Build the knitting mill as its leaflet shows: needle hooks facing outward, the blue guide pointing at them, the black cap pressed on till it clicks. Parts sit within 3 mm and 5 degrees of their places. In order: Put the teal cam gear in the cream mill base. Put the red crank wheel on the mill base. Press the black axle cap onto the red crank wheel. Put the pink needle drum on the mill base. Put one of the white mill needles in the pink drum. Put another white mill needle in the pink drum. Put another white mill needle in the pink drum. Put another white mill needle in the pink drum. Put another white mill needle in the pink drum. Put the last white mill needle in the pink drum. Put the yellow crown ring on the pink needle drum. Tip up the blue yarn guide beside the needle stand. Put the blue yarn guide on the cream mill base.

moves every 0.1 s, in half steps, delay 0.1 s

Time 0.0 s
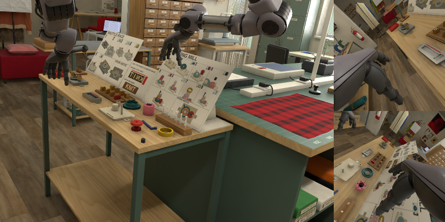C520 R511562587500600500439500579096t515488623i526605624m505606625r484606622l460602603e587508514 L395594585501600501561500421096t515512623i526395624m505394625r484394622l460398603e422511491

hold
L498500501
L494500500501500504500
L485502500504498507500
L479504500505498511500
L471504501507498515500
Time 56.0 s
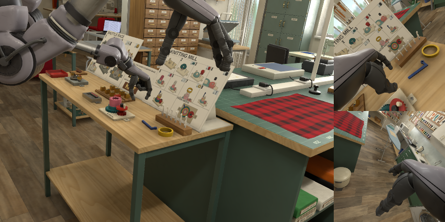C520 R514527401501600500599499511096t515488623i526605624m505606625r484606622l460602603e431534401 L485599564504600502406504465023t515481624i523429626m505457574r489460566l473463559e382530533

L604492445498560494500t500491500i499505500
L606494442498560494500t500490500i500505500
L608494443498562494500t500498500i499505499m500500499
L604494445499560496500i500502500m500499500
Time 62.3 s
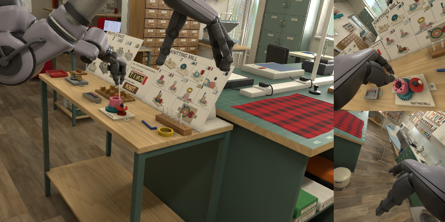C520 R514527401501600500599499511096t515488623i526605624m505606625r484606622l460602603e431534401 L457588576506599511448512415000t515461624i521446625m505456571r489460563l473463557e364523535

hold
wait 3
L497502499499500504500
L497504499497502509500
L499508498
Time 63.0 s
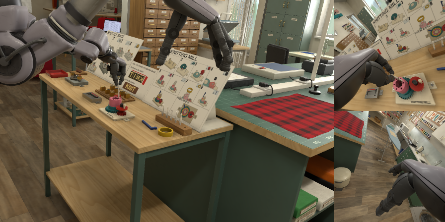C520 R514527401501600500599499511096t515488623i526605624m505606625r484606622l460602603e431534401 L457589576503599510447510416000t515461624i521446625m505456571r489460563l473463557e364523535

L500508500
L500510500
L500510500
hold
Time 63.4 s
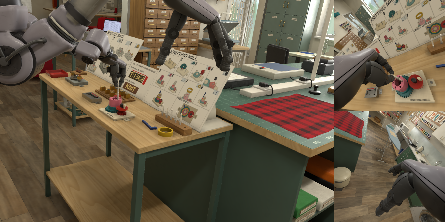C520 R514527401501600500599499511096t515488623i526605624m505606625r484606622l460602603e431534401 L456591576501600509447508416000t515461624i521446625m505456571r489460563l473463557e365523535

hold
hold
L500506500
L500514500
L502520499
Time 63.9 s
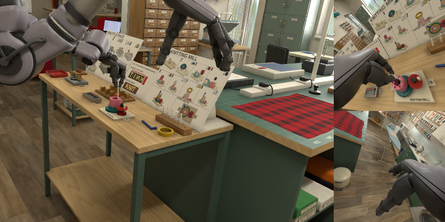C520 R514527401501600500599499511096t515488623i526605624m505606625r484606622l460602603e431534401 L456591576501600509447509416000t515461624i521446625m505456571r489460563l473463557e365524534

L500524500
L500524500
L500518500
L500510500
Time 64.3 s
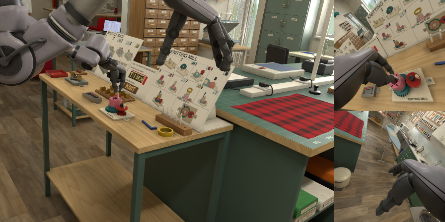C520 R514527401501600500599499511096t515488623i526605624m505606625r484606622l460602603e431534401 L456596576501600509447509416000t515461624i521446625m505456571r489460563l473463557e367525533

hold
hold
Lt500498499m500500499r500500499l500499499
hold
hold
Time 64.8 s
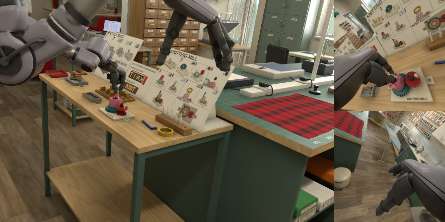C520 R514527401501600500599499511096t515488623i526605624m505606625r484606622l460602603e431534401 L456598576501600509447509416000t515461624i521446625m505456571r489460563l473462557e367525533

Lt500499500i500501500
Lt501500500i500499500m500500501r500500501l500501501
L499498498
Lt500501500i500499500
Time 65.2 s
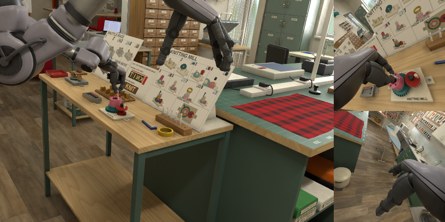C520 R514527401501600500599499511096t515488623i526605624m505606625r484606622l460602603e431534401 L456598576501600509447509416000t515461624i521445626m505456570r489460562l473462557e367525533

L500498500i500499500
L498496501t500502500i500499500
L498490501t500505500i500495500
L500484500t500505500m500500501r500500501l500500501
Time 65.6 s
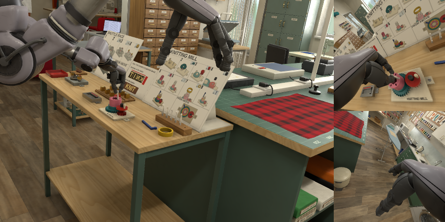C520 R514527401501600500599499511096t515488623i526605624m505606625r484606622l460602603e431534401 L456597576501600509447509416000t515463624i521444626m505456571r489460563l473463557e367525533

L502470499m500500502r500500502
L506462500m500500502l500500502
L540472494m500500502r500500502
L580490488502498499500
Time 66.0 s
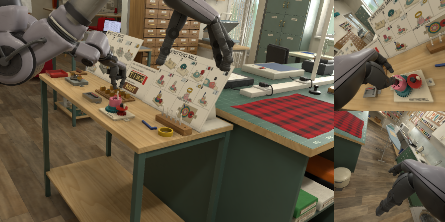C520 R514527401501600500599499511096t515488623i526605624m505606625r484606622l460602603e431534401 L457591576501600509447509416004t515467624i522439626m505456573r489460565l473463558e366524534

L607506481501496497500
L615514479501496496500
L617516480501498496500
L619518478501498496500
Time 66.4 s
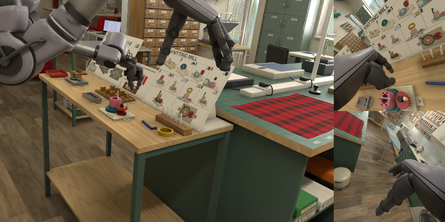C520 R514527401501600500599499511096t515488623i526605624m505606625r484606622l460602603e431534401 L478591572503599510449510415004t515467624i522439626m505456574r489460566l473463559e385532526

L613518480501498496500
L599518482501498496500
L564522489
L532528494
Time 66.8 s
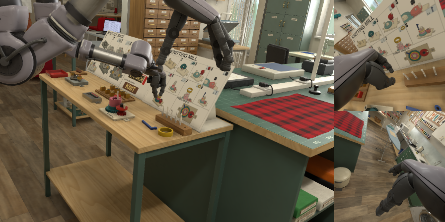C520 R514527401501600500599499511096t515488623i526605624m505606625r484606622l460602603e431534401 L502595568505599511450512414004t515467624i522439626m505456574r489460566l473463559e410535520

L508524498
L500512500
L500504500
hold
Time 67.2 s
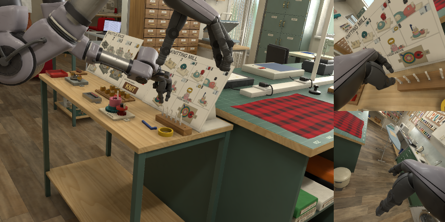C520 R514527401501600500599499511096t515488623i526605624m505606625r484606622l460602603e431534401 L506600567506599511451512414004t515467624i522439626m505456574r489460566l473463559e415534520

hold
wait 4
L501514502
L499528503
L500526500
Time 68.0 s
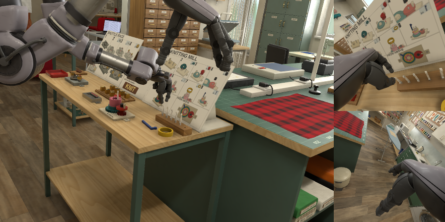C520 R514527401501600500599499511096t515488623i526605624m505606625r484606622l460602603e431534401 L506601567506599511451512414004t515467624i522439626m505456574r489460566l473463559e415534520

L500518500
L500510500
hold
hold
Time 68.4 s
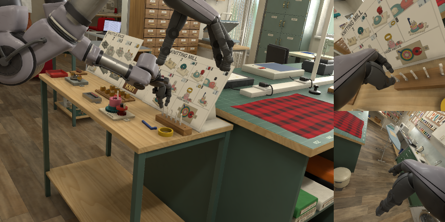C520 R514527401501600500599499511096t515488623i526605624m505606625r484606622l460602603e431534401 L506606567506599511451512414004t515467624i522439626m505456574r489460566l473463559e417534520

Lt500498500i500502500
Lt500495500i499505500
hold
Lt500495500i499506500
Lt500496500i499506500
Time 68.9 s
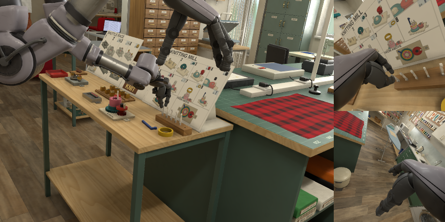C520 R514527401501600500599499511096t515488623i526605624m505606625r484606622l460602603e431534401 L506606567506599511451512414000t515464624i521443626m505456574r489460566l473463559e417534520

Lt500499500
Lt501497499i500504498m500500499r500500499l500500499
Lm500500498r500500498l500500498
Li500502498m500500497r500500497
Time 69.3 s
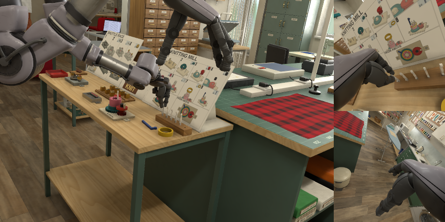C520 R514527401501600500599499511096t515488623i526605624m505606625r484606622l460602603e431534401 L506605567506599511451512414000t514463625i521447626m505456574r489460566l473463559e417534521

Lt501497499i500502499l500499498
hold
hold
L500486500
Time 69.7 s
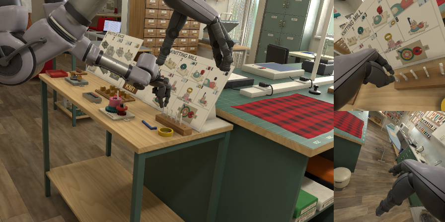C520 R514527401501600500599499511096t515488623i526605624m505606625r484606622l460602603e431534401 L506606567506599511451512414000t515462624i521445626m505456571r489460563l473462557e417534520

L500472500
L500468500
L496466501500498500500
L480466502500494500500
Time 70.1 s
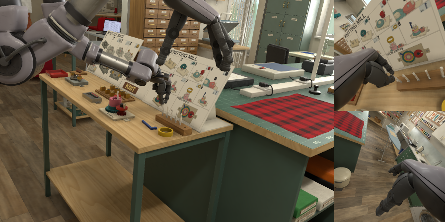C520 R514527401501600500599499511096t515488623i526605624m505606625r484606622l460602603e431534401 L506601567506599511451512414000t515462624i521445626m505456571r489460563l473462557e415534520

L460466506500490500500
L432462511500482500500
L412456513502476499500
L400452514503474501500
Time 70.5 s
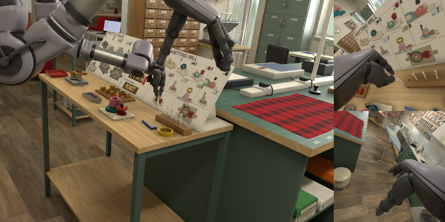C520 R515527401501600500599499511096t515488623i526605624m505606625r484606622l460602603e431534401 L497593569506599511458512410000t515462624i521445626m505456571r489460563l473462557e406535520

L393450514501472502500
L396450515500472500500
L396450515500472500500
L398452515501472502500
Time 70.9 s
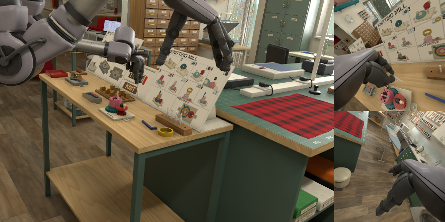C520 R514527401501600500599499511096t515488623i526605624m505606625r484606622l460602603e431534401 L475582572504599512477513404000t515462624i521445626m505456571r489460563l473462557e388533522

L404458513501472502500
L426486510501478502500
L454520506501488502500
L478544503501494502500
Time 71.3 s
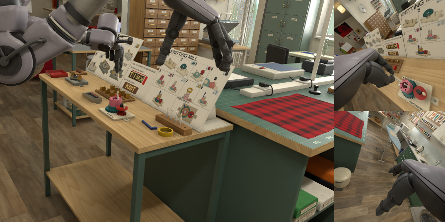C520 R514527401501600500599499511096t515488623i526605624m505606625r484606622l460602603e431534401 L455574574501599513495513401000t515462624i521445626m505456571r489460563l473462557e373529526

L492554502
L500550500
L502538499
L500526500
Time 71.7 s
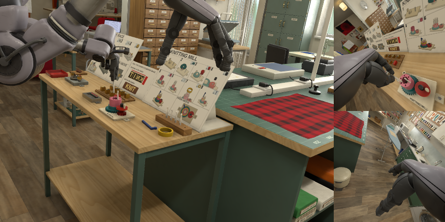C520 R514527401501600500599499511096t515488623i526605624m505606625r484606622l460602603e431534401 L452584575500599513498513401000t515462624i521445626m505456571r489460563l473462557e372528525

L500514500
hold
hold
hold
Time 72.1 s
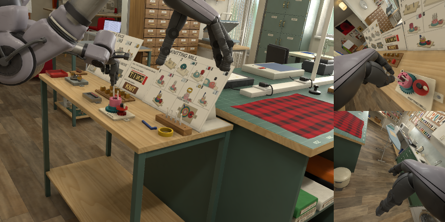C520 R514527401501600500599499511096t515488623i526605624m505606625r484606622l460602603e431534401 L452588575500599513498513401000t515462624i521445626m505456571r489460563l473462557e373529524

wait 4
L500502500495502504500
L501504502492502507500
L501506502493502504500
L500510500
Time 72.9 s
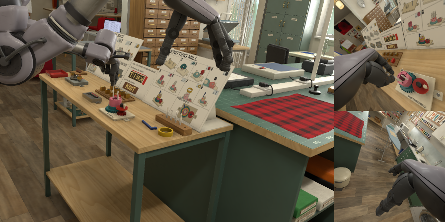C520 R514527401501600500599499511096t515488623i526605624m505606625r484606622l460602603e431534401 L452589575497599510496510401000t515462624i521445626m505456571r489460563l473462557e374529526

L499512498
L500510500
hold
hold
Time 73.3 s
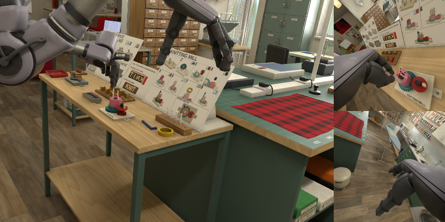C520 R514527401501600500599499511096t515488623i526605624m505606625r484606622l460602603e431534401 L452591575497600509496508400000t515462624i521445626m505456571r489460563l473462557e374529526

hold
L500506500
L500514500
L502522499
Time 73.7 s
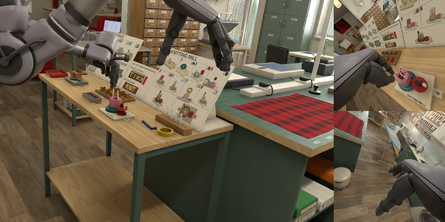C520 R514527401501600500599499511096t515488623i526605624m505606625r484606622l460602603e431534401 L452591575497600509496509400000t515462624i521445626m505456571r489460563l473462557e374529526

L502524499
L500524500
L499518498
L499510498
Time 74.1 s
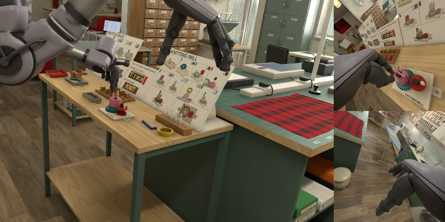C520 R514527401501600500599499511096t515488623i526605624m505606625r484606622l460602603e431534401 L452596575497600509496509400000t515462624i521445626m505456571r489460563l473462557e376530525

hold
hold
L498500501t500498499m500500499r500500499
L498498501t500499500i500501500m500500499r500500499
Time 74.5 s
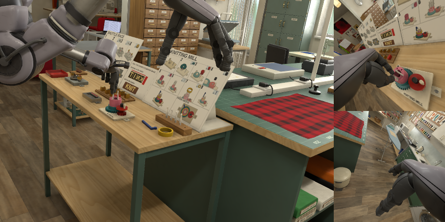C520 R514527401501600500599499511096t515488623i526605624m505606625r484606622l460602603e431534401 L452598575497600509496509400000t515462624i521445626m505456571r489460563l473462557e376530525

Lt500501500i500499500m500500501r500500501
L500498500m500500501r500500501
L500498500t500501500i500499500
L500496500t500501500i500499500
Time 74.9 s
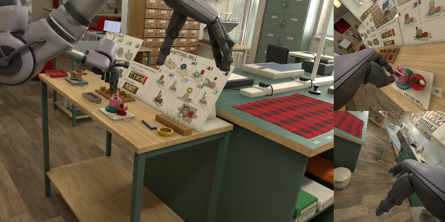C520 R514527401501600500599499511096t515488623i526605624m505606625r484606622l460602603e431534401 L452597575497600509496509400000t515463624i521444626m505456571r489460563l473462557e376530525

L500490500t500503500i500497500
L500482500t500504500i500495500m500500501r500500501l500500501
L500468500m500500502r500500502l500501502
L510460499500502500500m500500502
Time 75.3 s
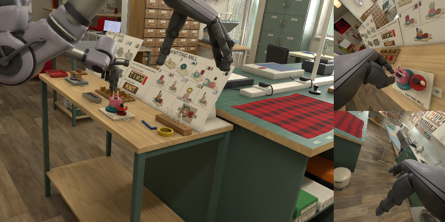C520 R514527401501600500599499511096t515488623i526605624m505606625r484606622l460602603e431534401 L452595575497600509496509400002t515466624i521442626m505456571r489460564l473462557e375529525

L545472488500510500500m500500502l500500502
L585492476502518499500r500500501l500500501
L609506466502522499500
L617512464501524497500
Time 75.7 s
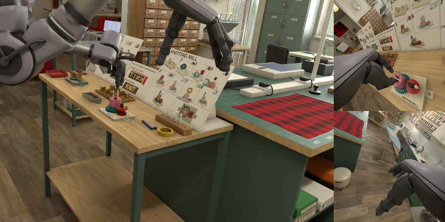C520 R514527401501600500599499511096t515488623i526605624m505606625r484606622l460602603e431534401 L461590572498600509489509401005t515467624i522439626m505456574r489460565l473462559e381532523

L618514463501526497500
L618514463501528497500
L618514463501526496500
L617514464501526496500
